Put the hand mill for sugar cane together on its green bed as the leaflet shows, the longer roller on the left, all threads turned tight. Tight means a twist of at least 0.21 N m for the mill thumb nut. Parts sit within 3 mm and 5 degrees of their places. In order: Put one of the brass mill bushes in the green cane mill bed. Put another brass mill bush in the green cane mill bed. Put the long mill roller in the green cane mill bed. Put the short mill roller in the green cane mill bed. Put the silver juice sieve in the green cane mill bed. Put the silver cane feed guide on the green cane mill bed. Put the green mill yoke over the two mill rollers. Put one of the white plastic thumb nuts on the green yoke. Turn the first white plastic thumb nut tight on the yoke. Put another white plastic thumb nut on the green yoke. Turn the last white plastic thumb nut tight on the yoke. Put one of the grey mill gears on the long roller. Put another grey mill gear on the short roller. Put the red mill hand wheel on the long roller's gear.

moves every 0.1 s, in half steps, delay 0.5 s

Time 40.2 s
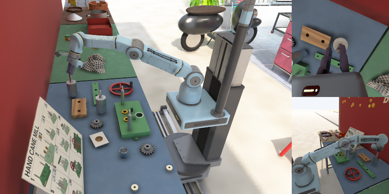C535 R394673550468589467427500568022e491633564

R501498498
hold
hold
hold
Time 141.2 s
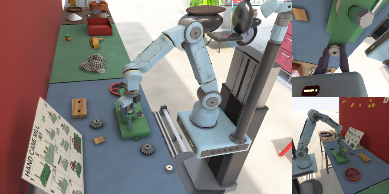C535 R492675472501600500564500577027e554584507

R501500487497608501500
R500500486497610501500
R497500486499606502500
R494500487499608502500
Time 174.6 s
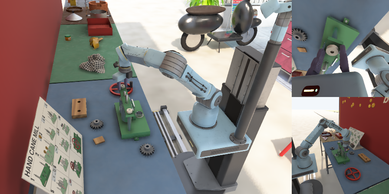C535 R479675528501600500546500589041e536606473

R484500488501384498500
R488500485500384500500
R492500483500384500500
R493500481500382500500
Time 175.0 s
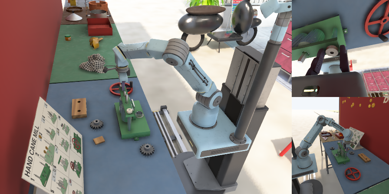C535 R475675528501600501461500592041e539598485

R498500480501386498500
R503500480503386499500
R509500482500386500500
R512500484500384500500
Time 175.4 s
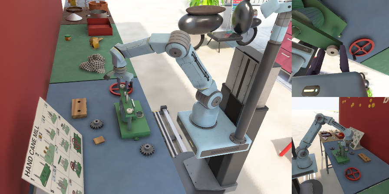C535 R472675525500600501404500528041e541593494

R513500487501384498500
R515500491503388499500
R518500495500390500500
R518498497500388500500
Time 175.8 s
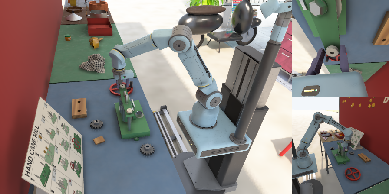C535 R473675521499600501417499444041e545589501

R519500500503388499500e516490520
R518500504503390499500e514492518
R516500508500396500500
R512500510500414500500
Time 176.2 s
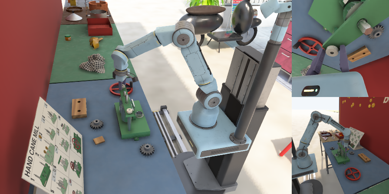C535 R476675519499600500487499401041e549587508

R509500508500432500491
R500500507500460500500
R492500509500488500478
R492500505
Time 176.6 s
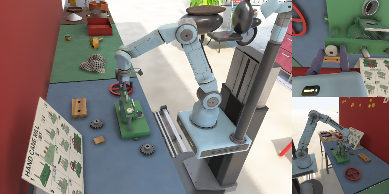C535 R480675520499600499563500423041e552585512

hold
hold
hold
R499500497500522500500
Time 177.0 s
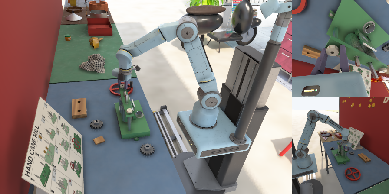C535 R479675522499600499585500447027e552585515

R499500494500548500500
R494500494498576499500
R493500493498598499500
R490500494500608500500
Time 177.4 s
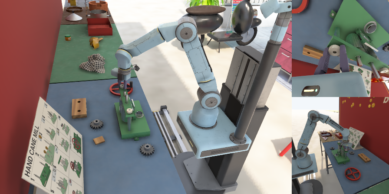C535 R479675522499600499585500447026e551585515

R489500495497610501500
R488500500497610501500
R489500503497612501500
R490500505497612501500
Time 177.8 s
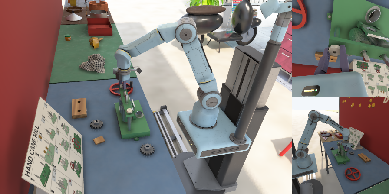C535 R478675521499600499548500412026e550585512

R491500506497614501500e485512464
R492500509497618501500
R495500511499616502500
R497500512499618502500
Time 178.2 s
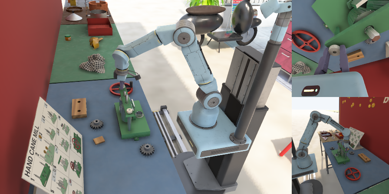C535 R475675521499600501458500409026e548587506

R500500512498616503500
R504500512498618503500
R507500511498618503500
R508500510499616502500
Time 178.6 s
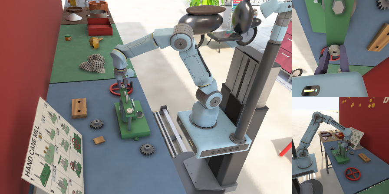C535 R473675523500600502407501464026e544590498

R511500509499618502500
R513500506499618502500e487528449
R514500504499616502500
R514500500499618502500
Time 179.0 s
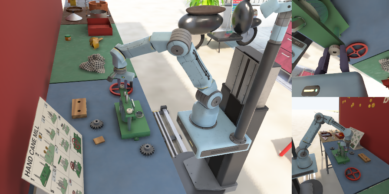C535 R474675525501600501413500548026e542594491

R514500497499616502500
R513500494500616500500
R513500491500618500500
R511500490499604502500
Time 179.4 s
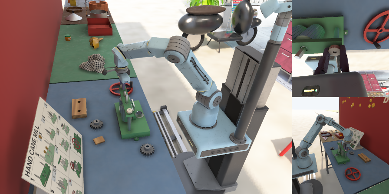C535 R476675527502600500482500598026e538600481

R506500490499582502500
R504500493500550500500e483540471
R503500495500520500500e489524484
hold
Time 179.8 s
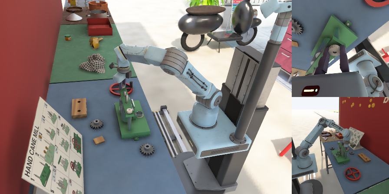C535 R479675526502600499564500577026e534609470

hold
R501500498500498500515
hold
hold
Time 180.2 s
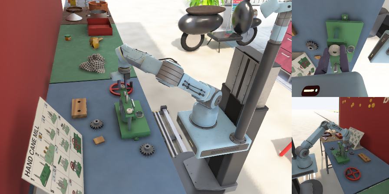C535 R479675525501600499590500544026e531617463

hold
hold
R504502500
R508502505500496500500
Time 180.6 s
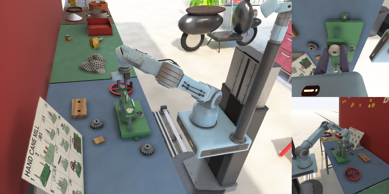C535 R480675525501600499590500544037e531617463

R506500509500476500500
R498500511500450500500
R493498512500418500500
R487500513501394498500
R484498511501386498500
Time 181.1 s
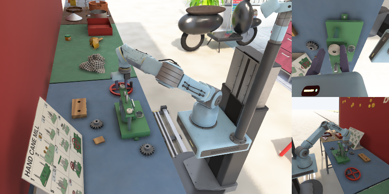C535 R480676525501600499589500545041e532617463

R481500507501386498500
R482498503500384500500
R480500497500384500500
R481498493500382500500
